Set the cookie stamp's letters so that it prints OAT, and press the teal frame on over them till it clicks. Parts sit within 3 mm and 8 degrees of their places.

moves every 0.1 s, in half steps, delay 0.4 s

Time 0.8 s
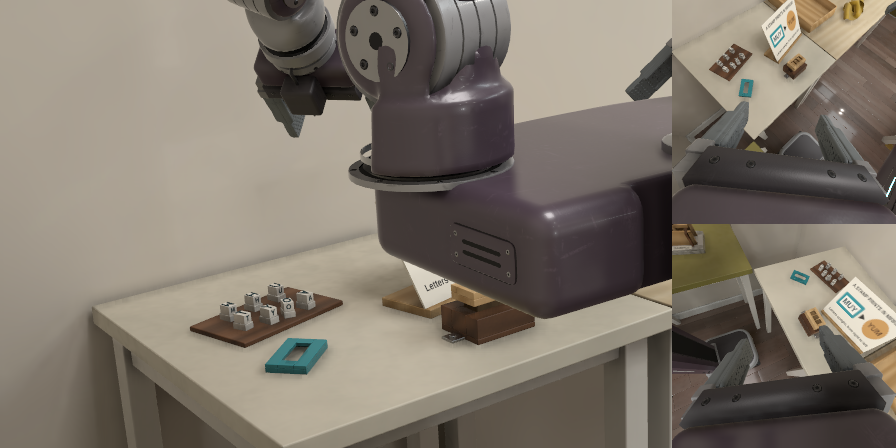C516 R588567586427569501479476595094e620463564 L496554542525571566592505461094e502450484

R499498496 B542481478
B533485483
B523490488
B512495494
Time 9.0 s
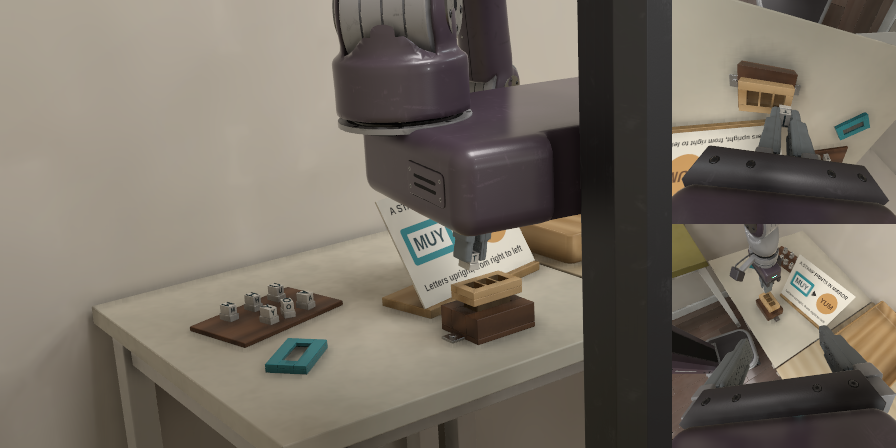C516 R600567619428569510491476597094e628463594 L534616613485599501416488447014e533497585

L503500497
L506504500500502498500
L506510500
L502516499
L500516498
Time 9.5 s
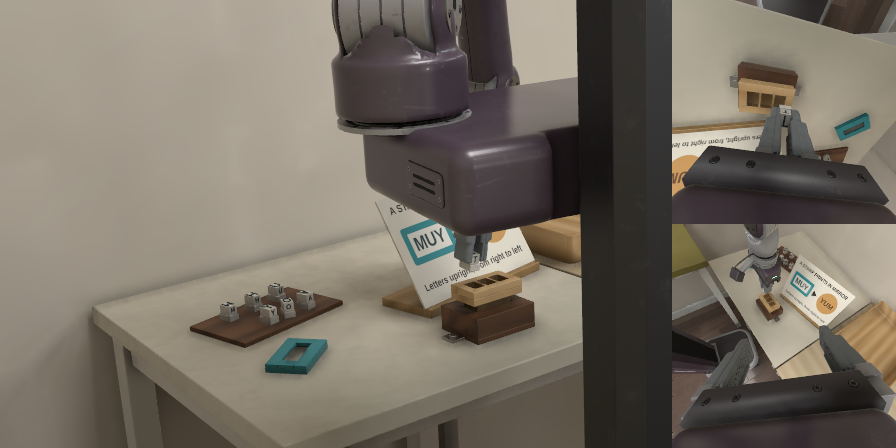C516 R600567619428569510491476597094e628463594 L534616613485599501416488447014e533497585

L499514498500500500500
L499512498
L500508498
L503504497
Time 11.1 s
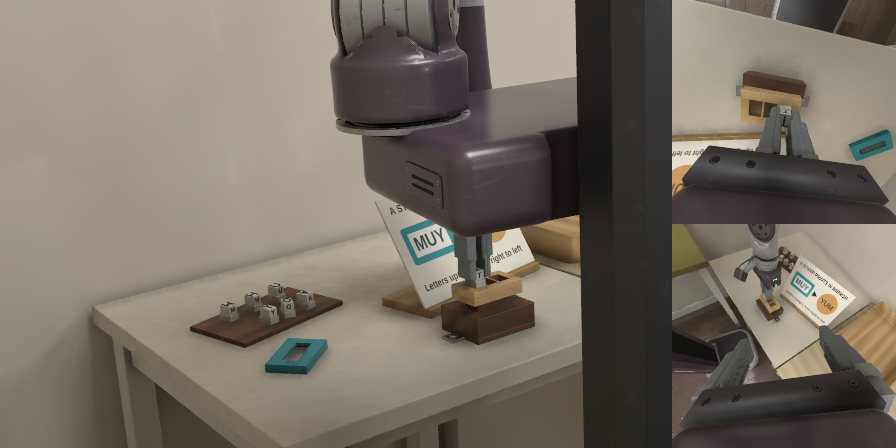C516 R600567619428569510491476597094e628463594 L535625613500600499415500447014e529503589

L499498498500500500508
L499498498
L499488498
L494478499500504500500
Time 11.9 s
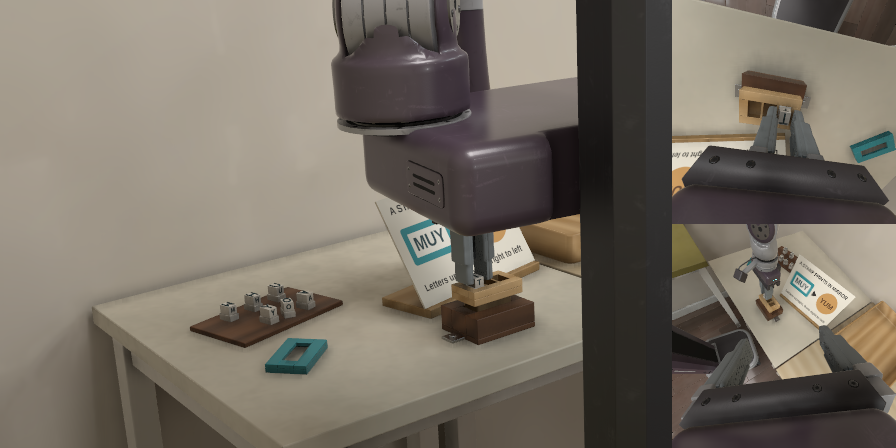C516 R600567619428569510491476597094e628463594 L535622613500600499414500448022e528501588

L389498523500552500500
R499498498 L388500534502554500500
L392500543502554500500
L395502550501554502500
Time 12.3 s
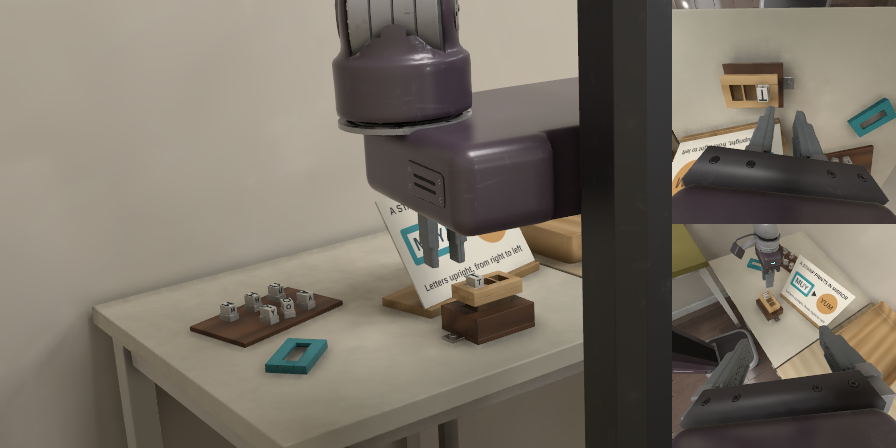C516 R600567619428569510491476597094e628463594 L516617616501600500402501479028e516496589

L398510559501554502500
L403522566502554500500
L412538571502552500500
L425546568502548500500
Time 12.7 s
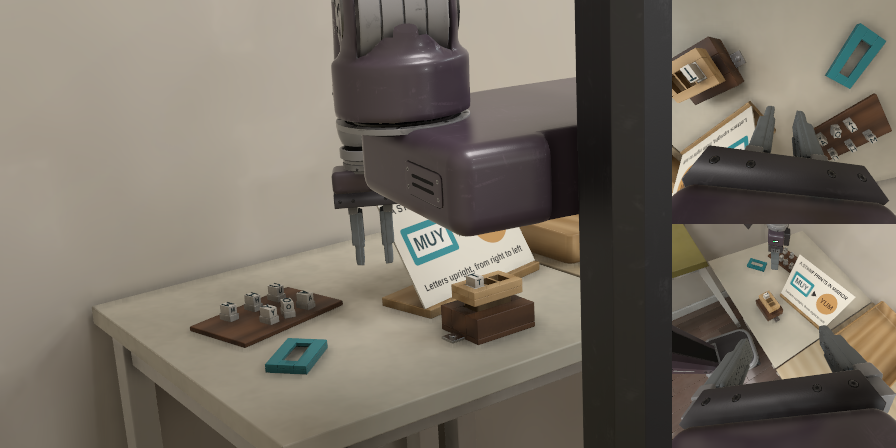C516 R600567619428569510491476597094e628463593 L493618626500600500402500519028e500500591

L448538549502538500500
L470524528502524500500
L488510514503512503500
hold
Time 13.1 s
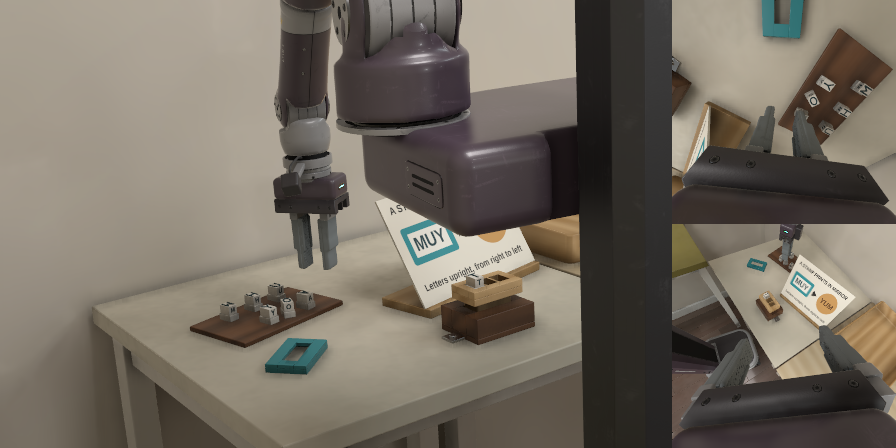C516 R600567619428569510491476597094e628463593 L476626640501600499415501553028e489517594

hold
L499500498
hold
hold
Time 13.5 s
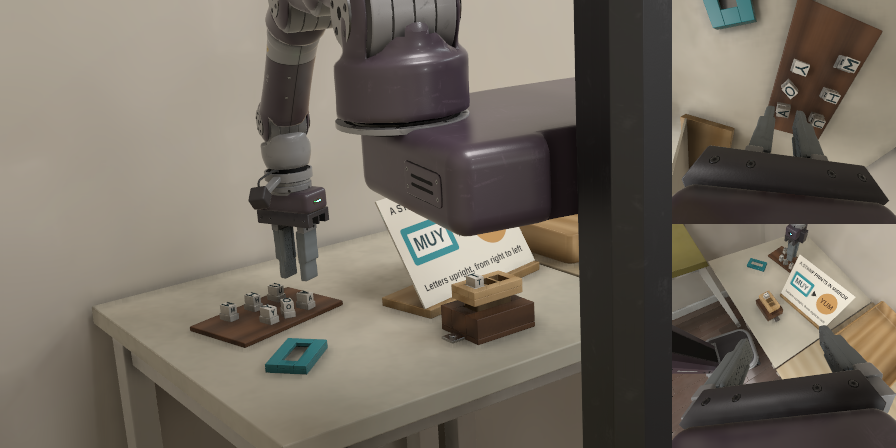C516 R600567619428569510491476597094e628463593 L473628643500600500420500560028e488524594

hold
hold
L500500498500502498500
L502504500
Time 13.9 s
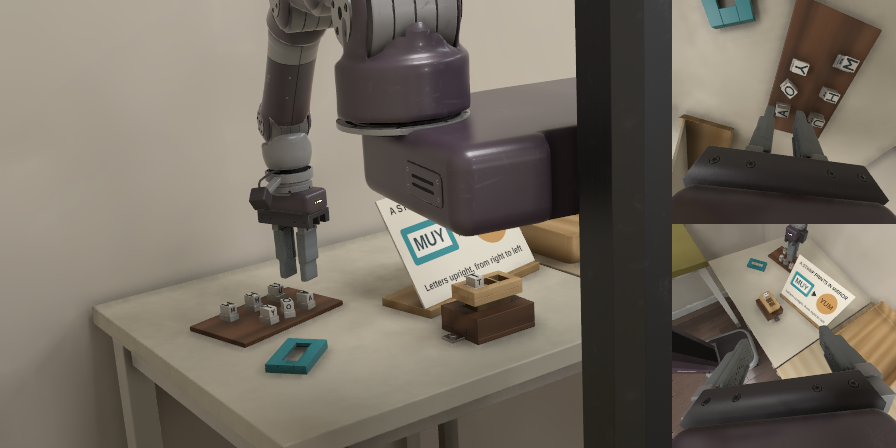C516 R600567619428569510491476597094e628463593 L473628643500600500420500559028e488524594

L500516500
L500526500500502500500
L500530498
L500530498
L499524498
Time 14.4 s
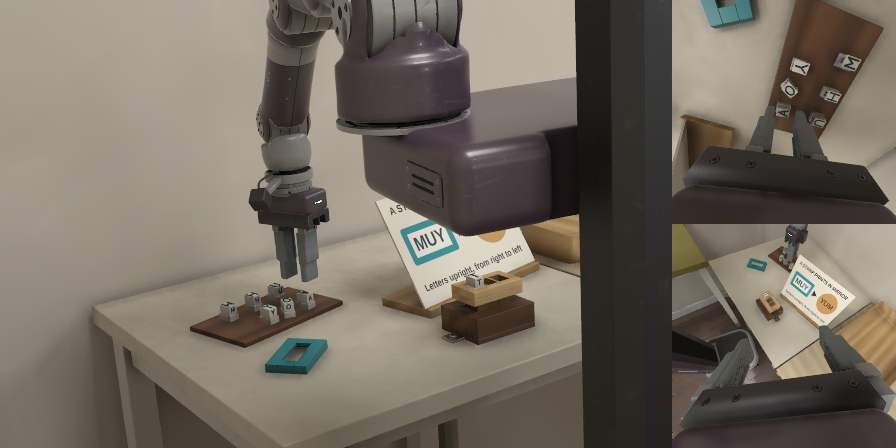C516 R600567619428569510491476597094e628463593 L474629643500600500420500560028e488526594

L499516498
hold
hold
L501500496500500500472
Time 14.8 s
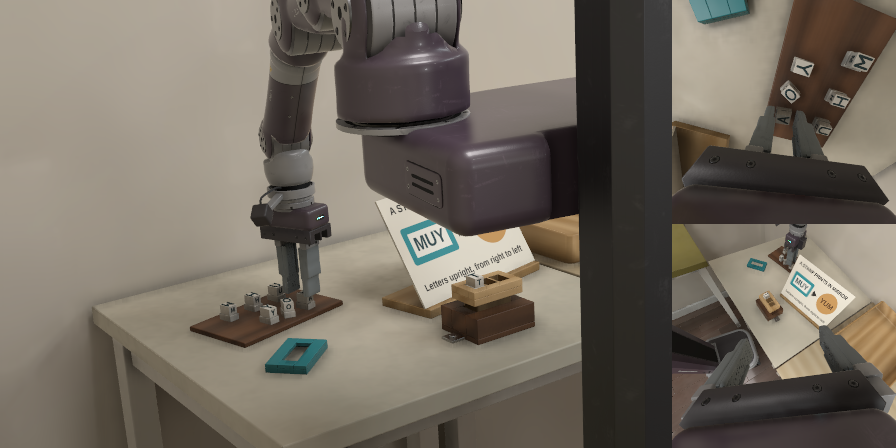C516 R600567619428569510491476597094e628463593 L474636644500600500421500561028e488533594

hold
L499498498
L499498498
hold
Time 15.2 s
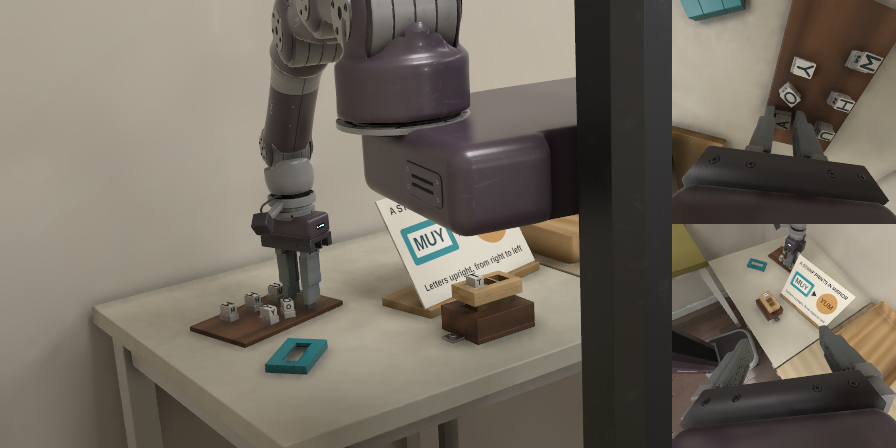C516 R600567619428569510491476597094e628463593 L474637644500600500421500561028e488534594

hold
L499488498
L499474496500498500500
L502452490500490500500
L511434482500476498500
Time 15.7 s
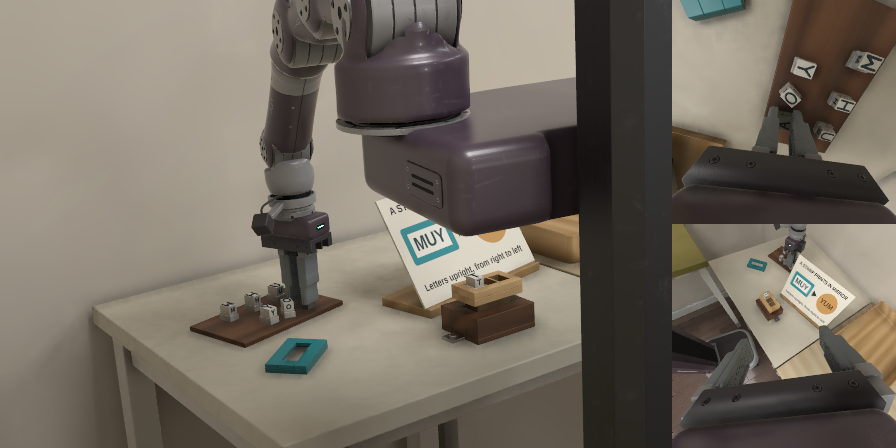C516 R600567619428569510491476597094e628463593 L474637644500600500421500561019e488534594

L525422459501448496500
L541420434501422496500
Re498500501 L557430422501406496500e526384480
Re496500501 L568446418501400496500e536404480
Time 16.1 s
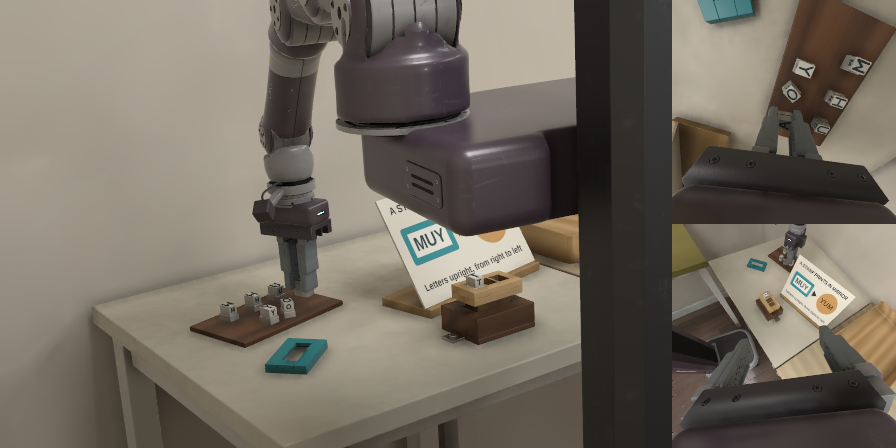C516 R600567619428569510491476597094e628463593 L475626641501600501413500550020e488523594

L577468425500396498500
L579488433502398499500
L577498449504404499500
L576500459504410499500
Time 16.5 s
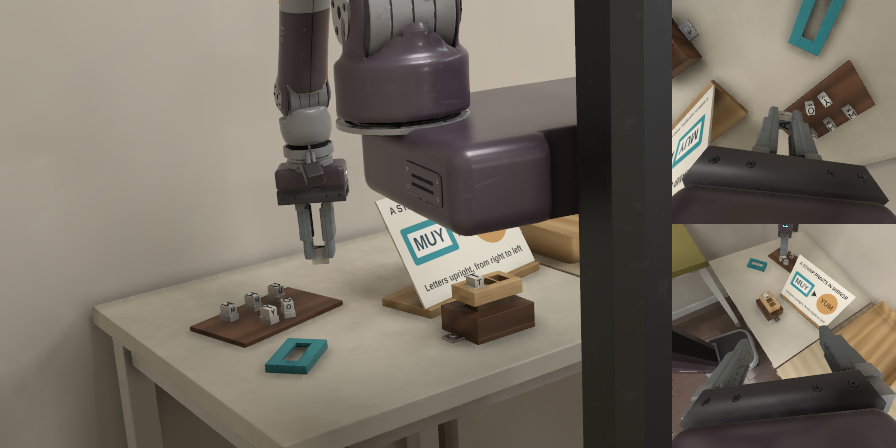C516 R600567619428569510491476597094e628463593 L488613625501600505402502482019e494498590

Re502500500 L578498470504412501500e567498478
Re504500501 L582498477504412501500e573508465
L587498483503408503500
L597500492503402503500
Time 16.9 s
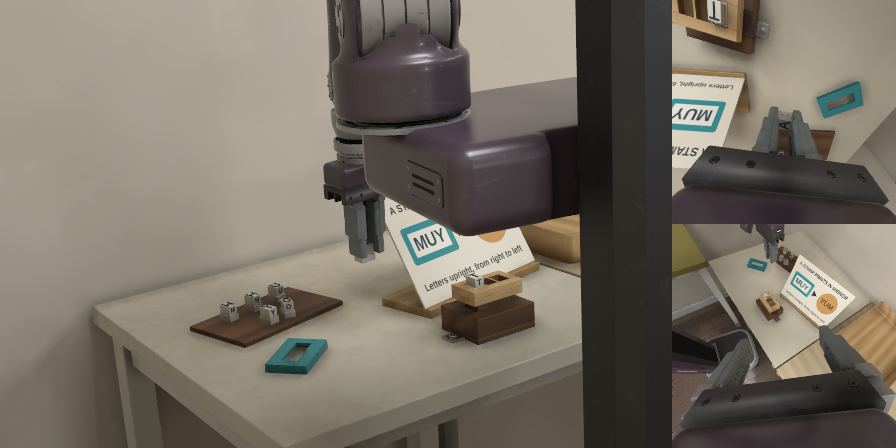C516 R600567619428569510491476597094e628463593 L505613615497600508436504423019e506491587

L598506502503400503500
L593518509503402505500
L576524511503416503500
L548520508502444500500
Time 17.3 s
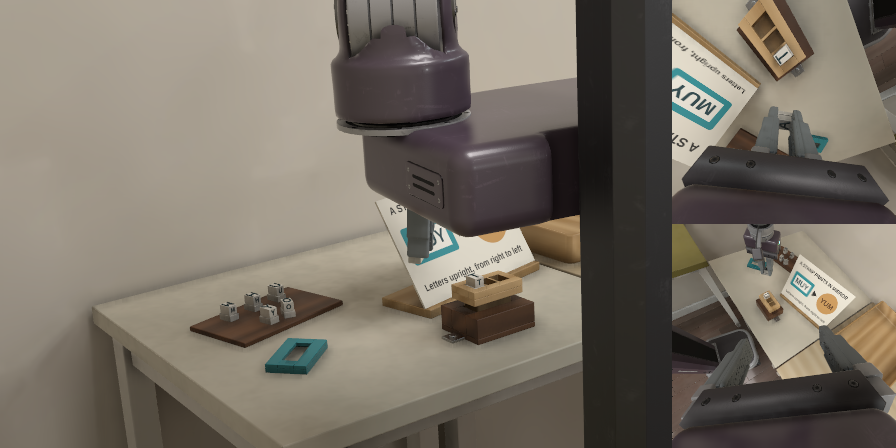C516 R600567619428569510491476597094e628463594 L523613613490599507491506401019e522494580

L522512503500470500500
L506504500
L500500498502496500500
hold
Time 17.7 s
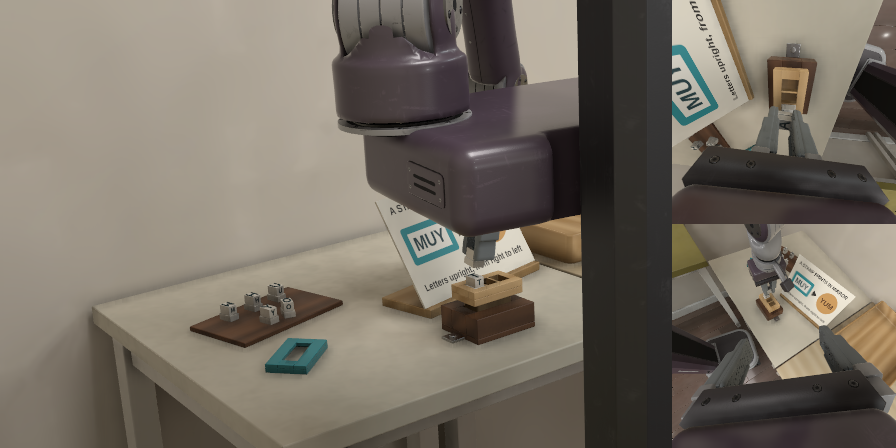C516 R600567619428569510491476597094e628463594 L539618616485599501549508413019e534502581

hold
hold
L502500500500500498500
L503502503
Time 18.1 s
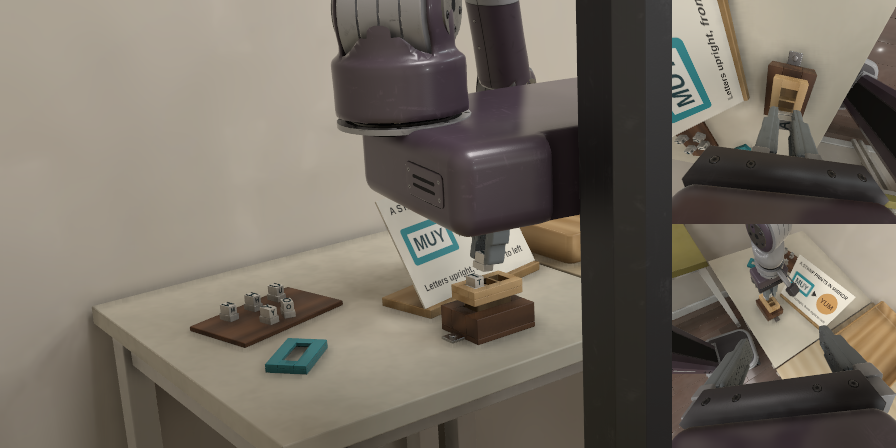C516 R600567619428569510491476597094e628463594 L540618616485599501552509415019e535503581

L504504501500498498500
L502508499
L500512498
L499512498
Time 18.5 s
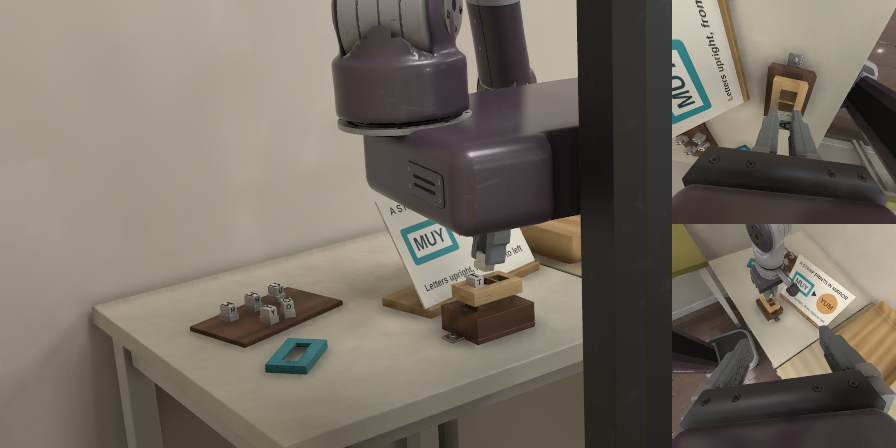C516 R600567619428569510491476597094e628463594 L541618617486599501553508415019e535504581

L499510498
L499510498
L501506496
L503500497
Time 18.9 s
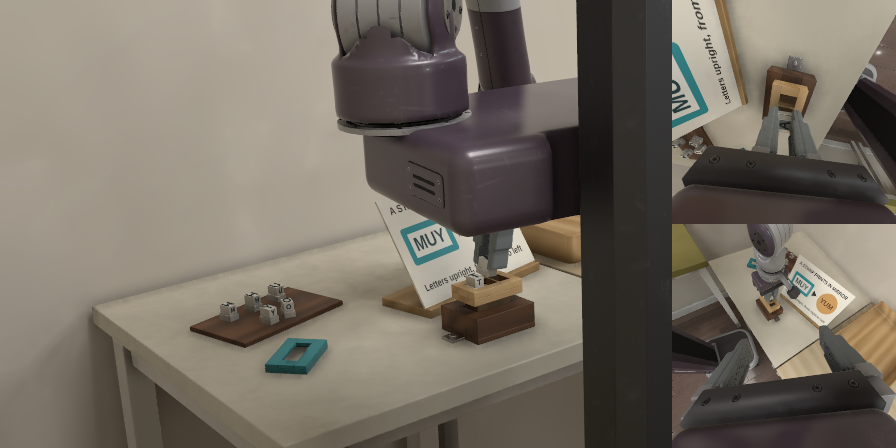C516 R600567619428569510491476597094e628463594 L541621617486599501553508416019e535506582

L503500497501500496500
L500502498501500490500
L499506498500500485500
L496508499500500484500
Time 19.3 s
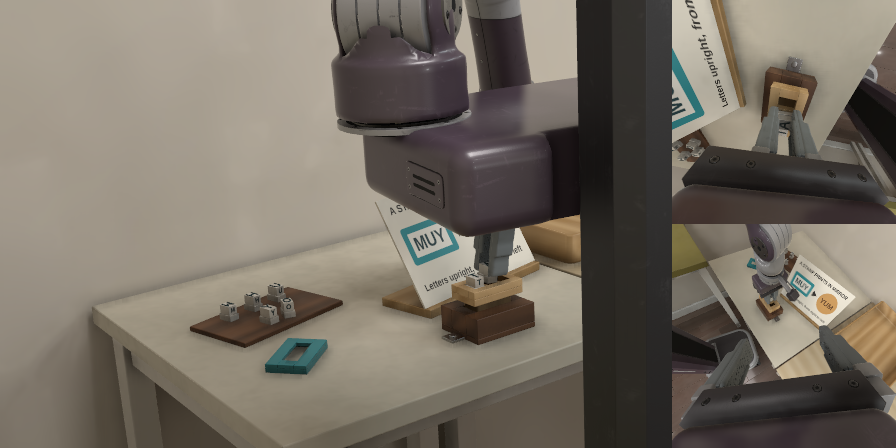C516 R600567619428569510491476597094e628463594 L541622617486599501553508416019e536507582

L496508499500500485500
L496506499499500487500
hold
hold
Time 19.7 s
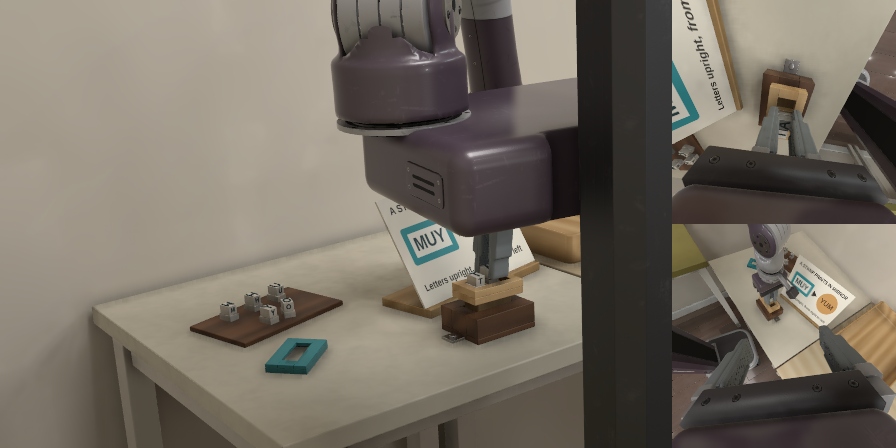C516 R600567619428569510491476597094e628463594 L541624617496600501553502416019e532507583

hold
L500498498500500500510
L500498498500500498508
hold
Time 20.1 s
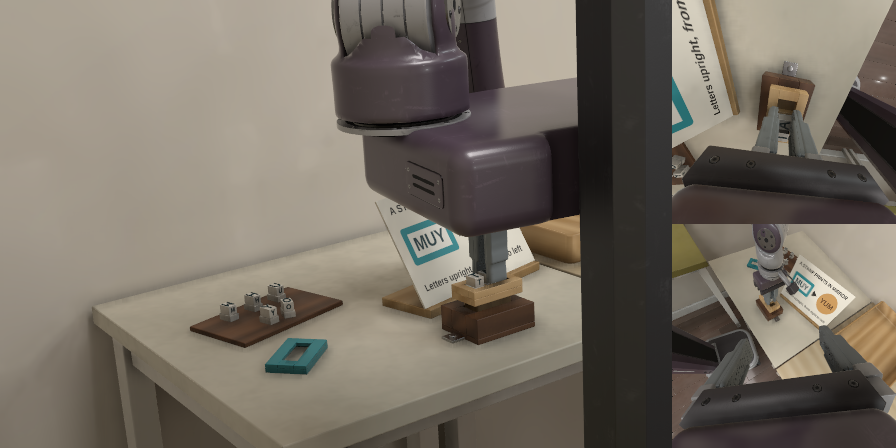C516 R600567619428569510491476597094e628463594 L541625617500600500553500415019e530508584

hold
L497494497
L497484497
L485472492500502500500
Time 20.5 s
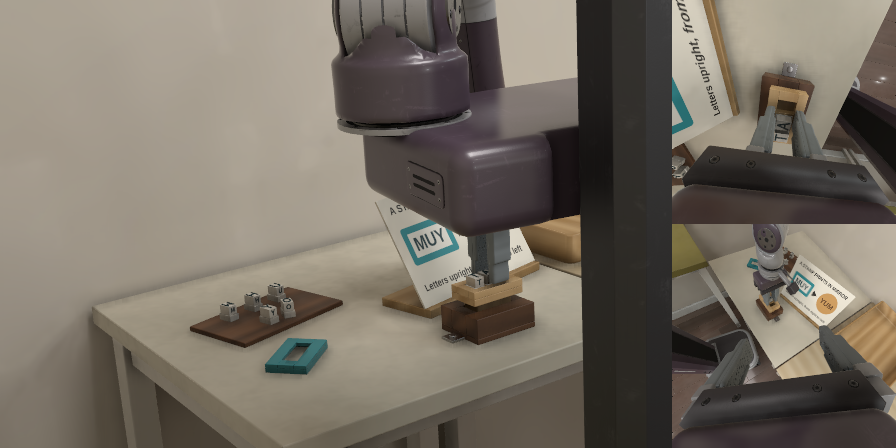C516 R600567619428569510491476597094e628463594 L541625617501600500553499415027e530508584

L465462485500504500500
L437464480500506500500
L407480475500508502500
L388494478500510502500
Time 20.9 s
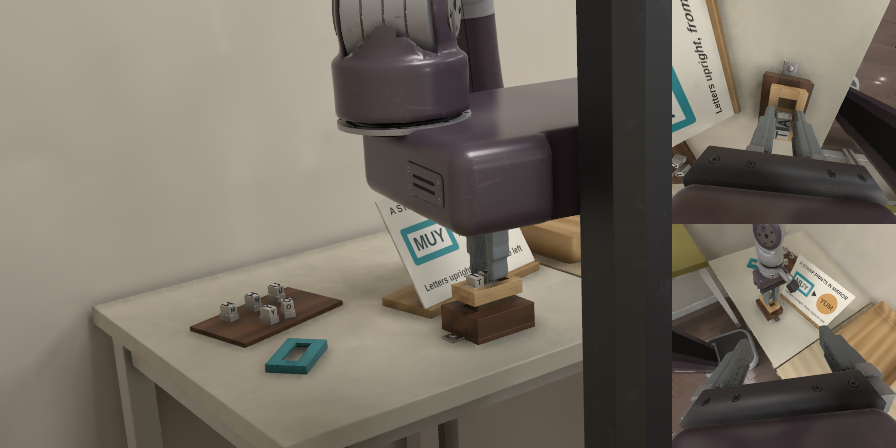C516 R600567619428568510491476597094e628463594 L539621616501600500553499415027e529505583

L384500487500510500500
L386500500500510500500
L389498513500512502500
L394500527500512502500
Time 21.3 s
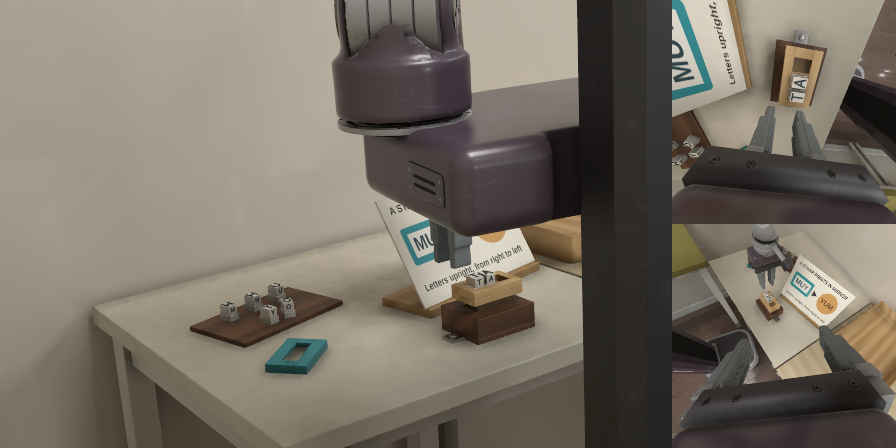C516 R600567619428568510491476597094e628463594 L518617612501600500547500412027e517498582

L397500540500510502500
L401508556500510502500
L404522569501510502500
L413536575501510502500
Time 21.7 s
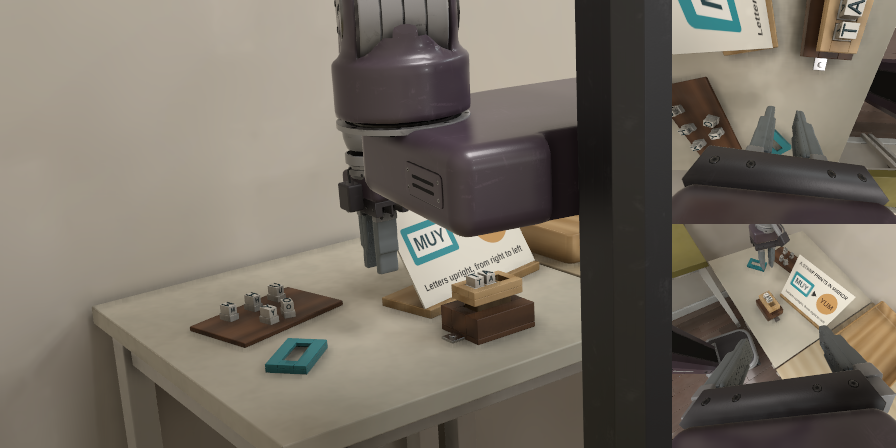C516 R600567619428569510491476597094e628463594 L498617615501600500541499409027e502499583

L425544578501512502500
L443542564502510500500
L465528541502506500500
L484514521
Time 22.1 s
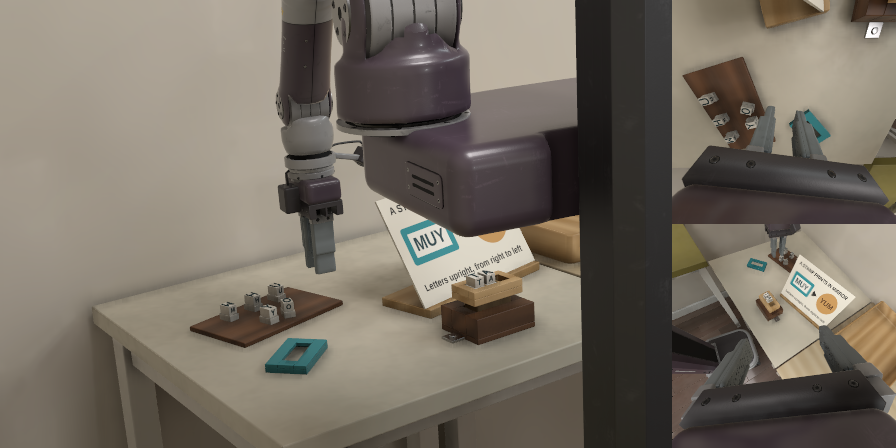C516 R600567619428569510491476597094e628463594 L478622629501600499534499406027e490511587

L494504507
hold
hold
hold
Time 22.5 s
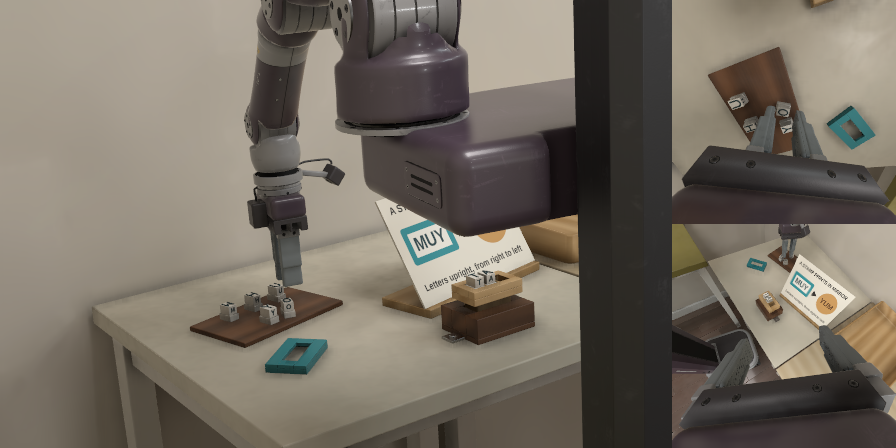C516 R600567619428569510491476597094e628463593 L469628639500600499529499404027e486525590

L499502496
L500506494500502500500
L500516492
L500526492502502500500
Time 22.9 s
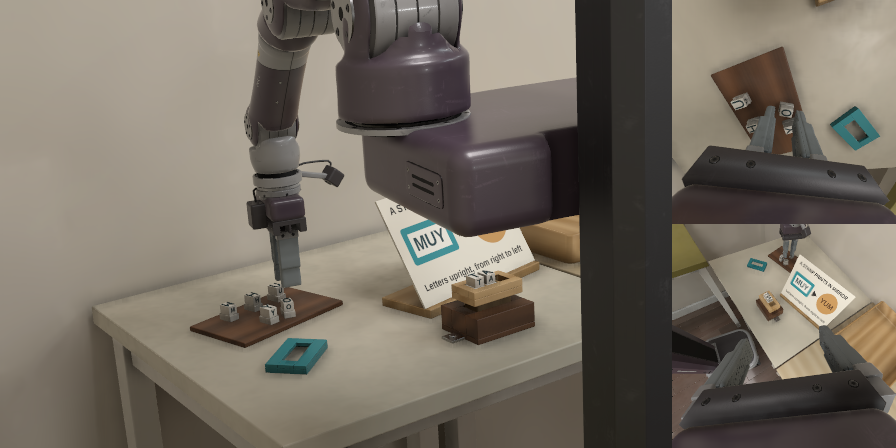C516 R600567619428569510491476597094e628463594 L469628639500600500529500404027e486525590

L500530494
L499530496
L499522498
L499512498
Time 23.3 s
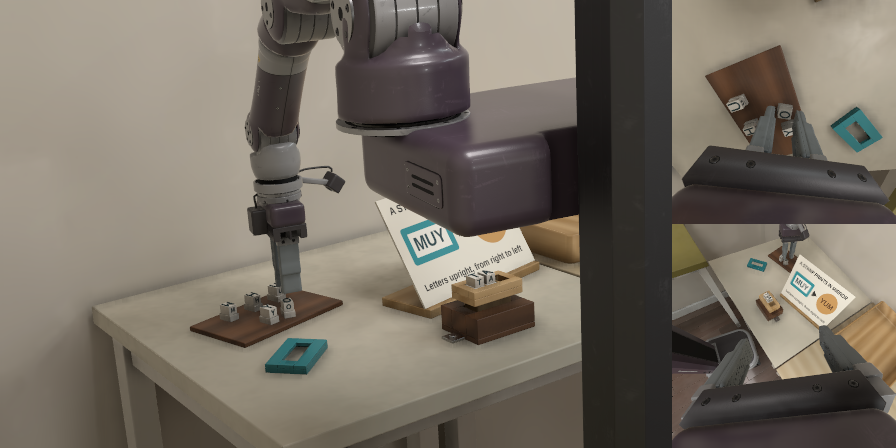C516 R600567619428569510491476597094e628463593 L469633638500600500528500404027e486528590

hold
hold
L500498498500500500473
hold
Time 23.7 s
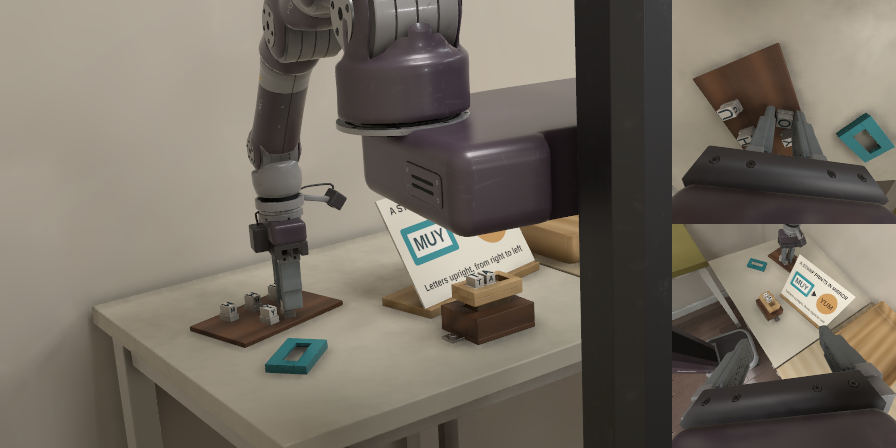C516 R600567619428569510491476597094e628463594 L469637638500600500528500404027e486532590

hold
hold
hold
hold
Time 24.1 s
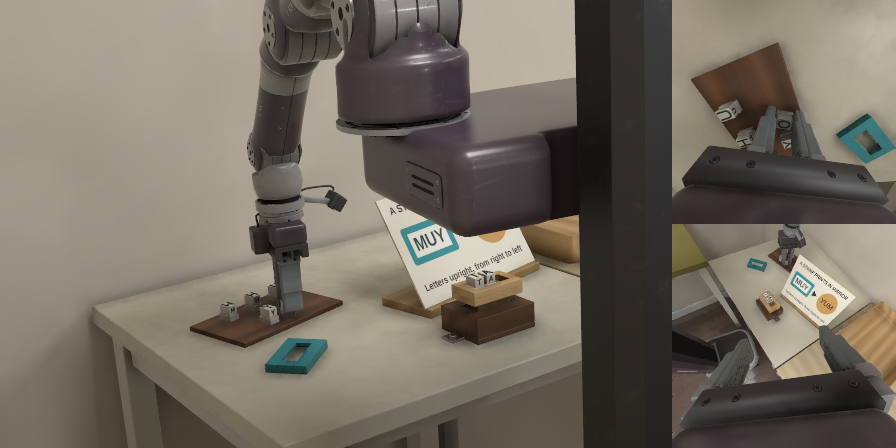C516 R600567619428569510491476597094e628463594 L469637638500600500528500404019e486533590

L499488498
L501476496
L506454493
L516434487500498502500
L538422472501494504500
L565420457501490504500
L587432448499490504500
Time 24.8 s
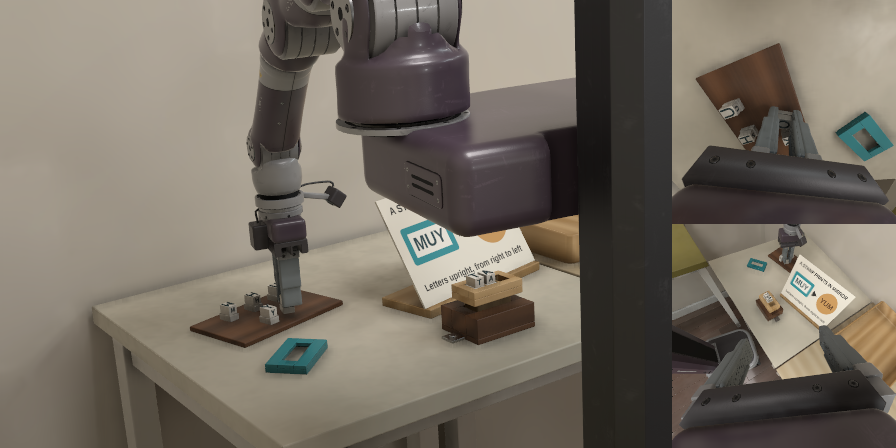C516 R600567619428569510491476597094e628463594 L470634638500600500528500404019e486527590

L602448447499490504500
L607470451499488506500
L608490457499488506500
L610498464499488504500
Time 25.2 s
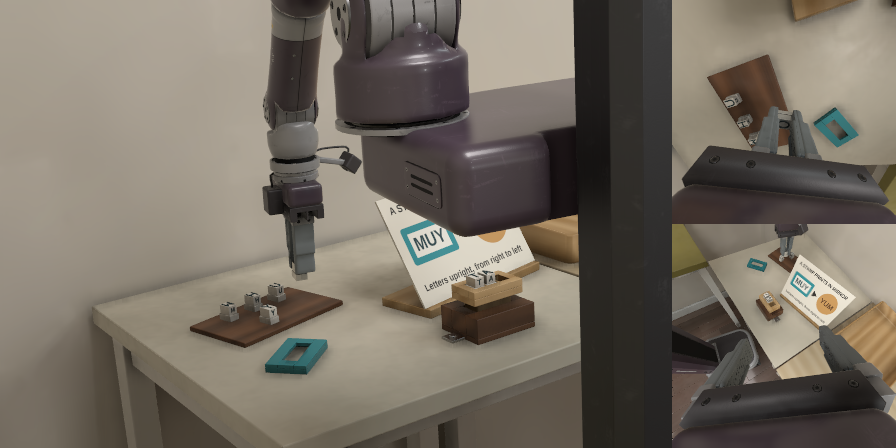C516 R600567619428569510491476597094e628463594 L483617630496600502533503406019e495506587

L613500471499488504500
L616500476501488504500
L616500482501490504500
L615504492501490504500
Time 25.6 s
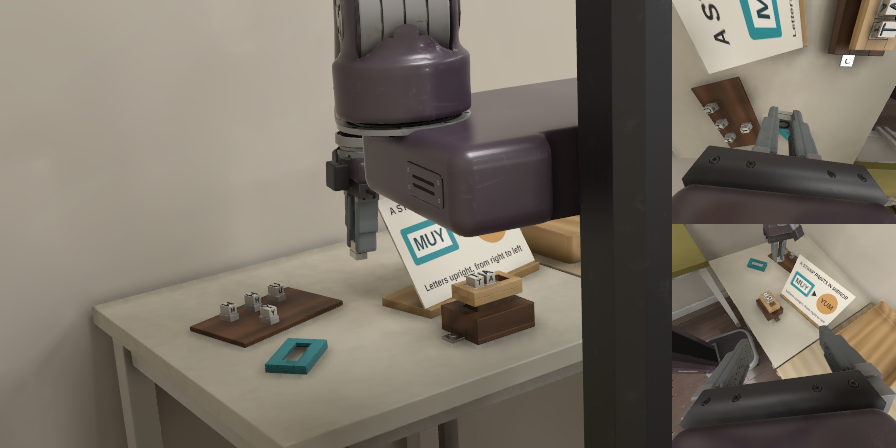C516 R600567619428569510491476597094e628463594 L503613623492600502540505409019e511498583

L610512497499488504500
L586520501500490502500
L559524503501494502500
L531518500502496500500
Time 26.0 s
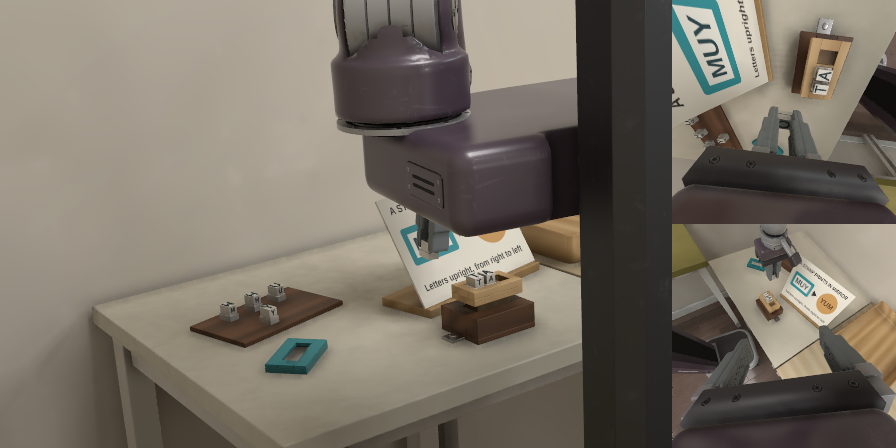C516 R600567619428569510491476597094e628463594 L528613619488599501547507412019e528499581

hold
hold
hold
L500500498
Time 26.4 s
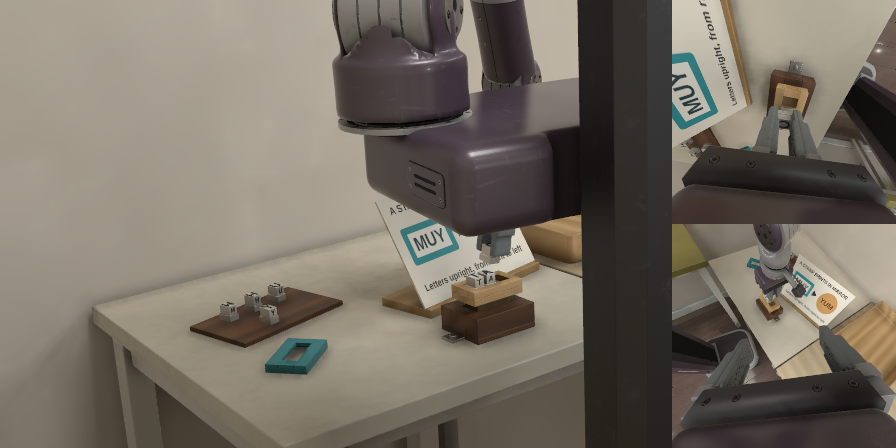C516 R600567619428569510491476597094e628463594 L545618619485599500553508415019e537506581

hold
hold
hold
hold
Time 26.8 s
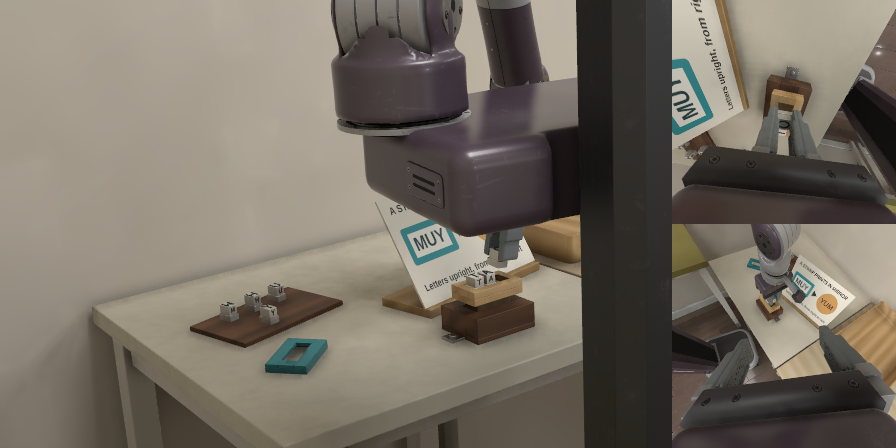C516 R600567619428569510491476597094e628463594 L545618619486599501553508416019e537506581

L499502498
L498508500500502498500
L498512500
L499512498
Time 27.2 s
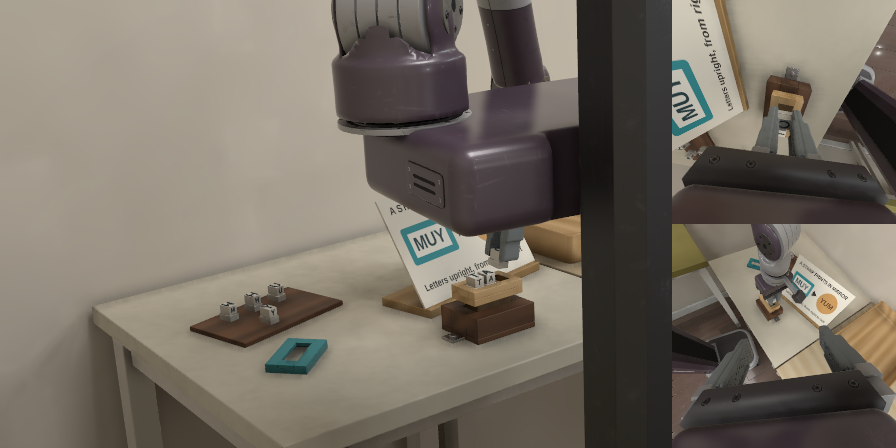C516 R600567619428569510491476597094e628463594 L545618619485599501553508416019e537506581

L499512496
L501508496
L503504497
L503502497
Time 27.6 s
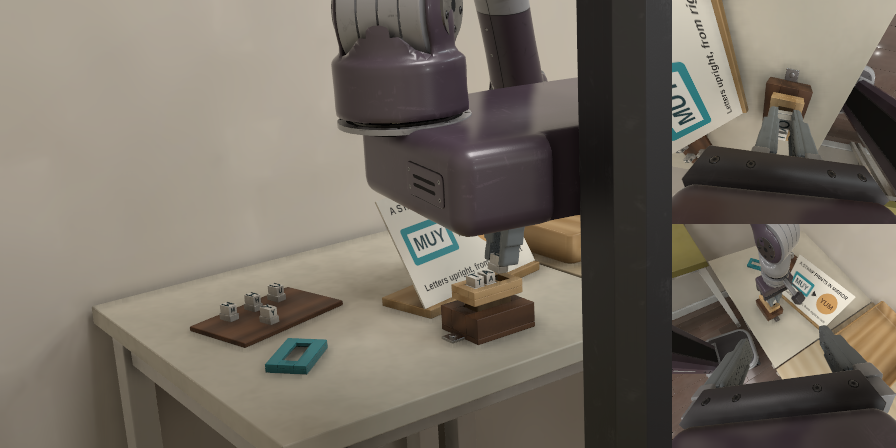C516 R600567619428569510491476597094e628463594 L545621620486599501552508415019e537508582

L501502496501500496500
L500506498501500490500
L499510498500500485500
L497514497500500484500
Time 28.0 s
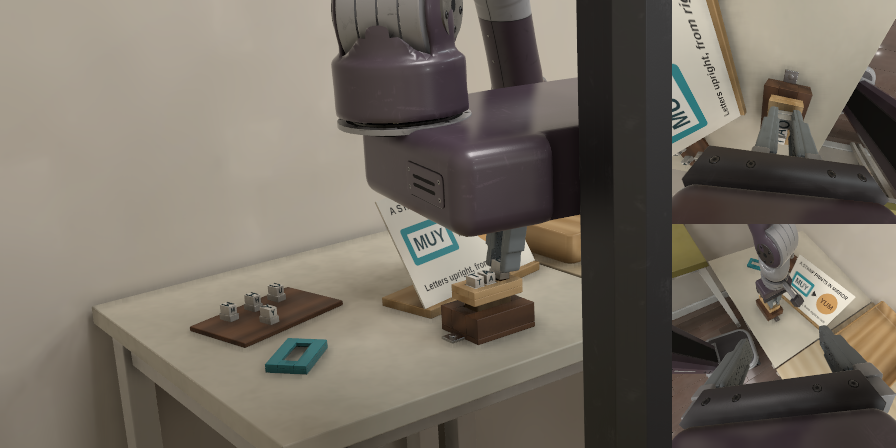C516 R600567619428569510491476597094e628463594 L546622620486599501552508415019e538509582

L497516497500500485500
L497516497501500488500
hold
L498498500
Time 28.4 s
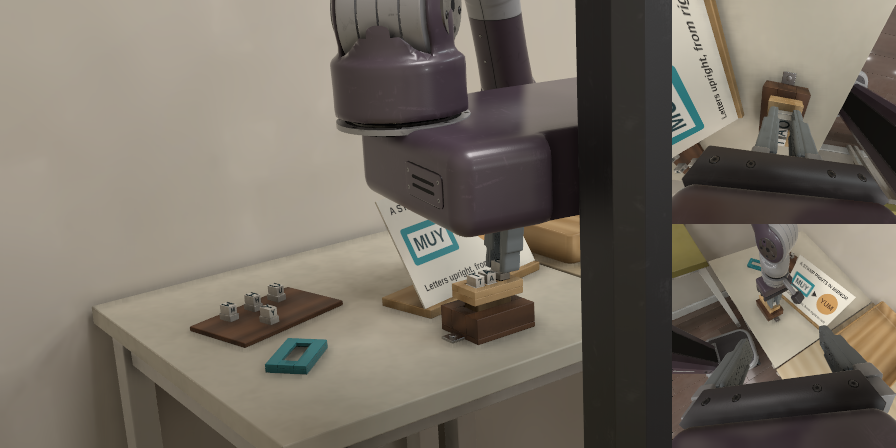C516 R600567619428569510491476597094e628463594 L545623619497600500552502415019e534508583

hold
hold
L500498498500498500510
L500498498500500500508
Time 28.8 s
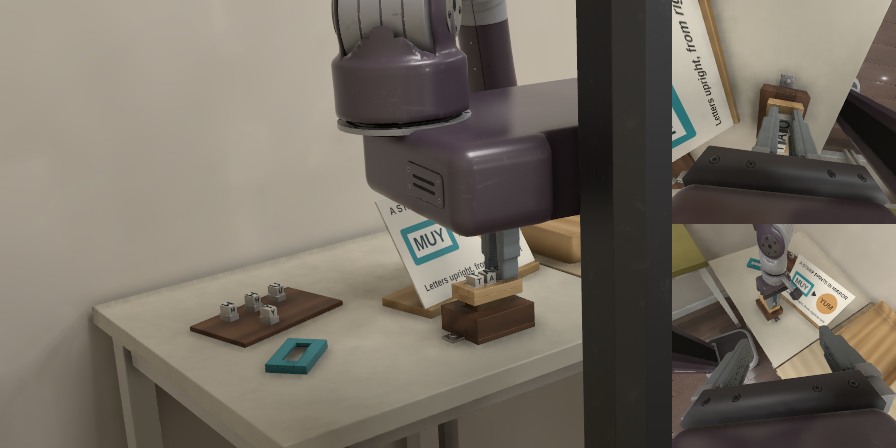C516 R600567619428569510491476597094e628463594 L545625619500600501552500415019e533510584

hold
L497498497500500498500
hold
L497490497
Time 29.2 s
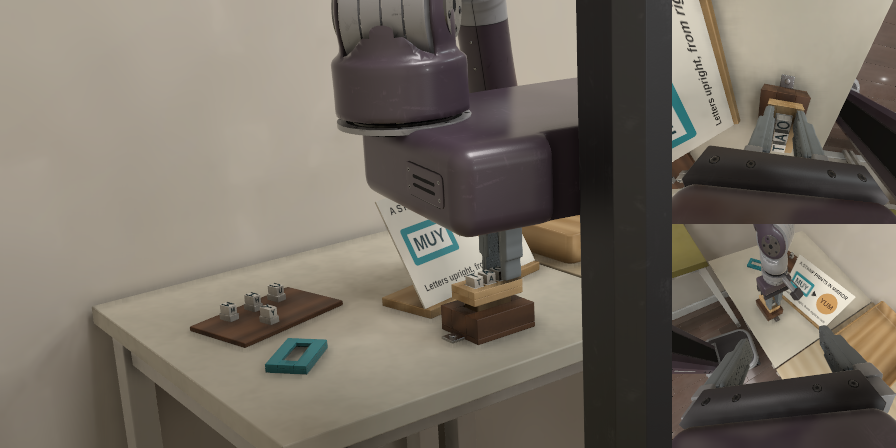C516 R600567619428569510491476597094e628463594 L545625620500600500552500415027e533510584

L495478497500498500500
L479466493500492500500
L456462485500484500540
L427472477500476502540
